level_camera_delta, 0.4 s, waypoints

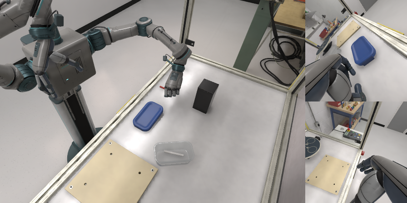R -259 408 441, 47 88 3, -57 33 -75, 93, tips 15 -10 122, 21 103 119, 4 105 123, -13 105 119, -28 101 98. L 107 724 693, 9 100 -2, 44 -2 90, 9, tips 17 -28 104, 18 -67 105, 6 -36 87, -9 -31 78, -18 -32 70. Camera 1715, 1 75 66, 100 -2 0

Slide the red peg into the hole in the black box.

R500500500 L511517569504511510499t500500500i500500500m500500501r500500501l500500501
